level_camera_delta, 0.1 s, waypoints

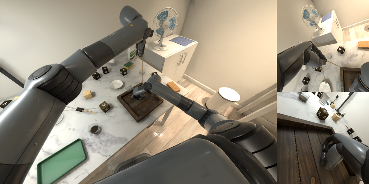R -4 592 430, -2 100 1, -100 -2 9, 0, tips 18 37 103, 25 57 104, 6 45 63, -14 43 56. L 16 287 557, 0 100 0, -31 0 -95, 0, tips 15 -45 123, 24 -50 125, 6 -49 126, -13 -48 121. Base. Head -20 50. Camera 594, 0 76 65, 100 0 0

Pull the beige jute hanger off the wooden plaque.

R502520497499500498501t500500503i500500502m500500500r500500500 L501482504500501500501t507464479i498524488m500514492r500500500
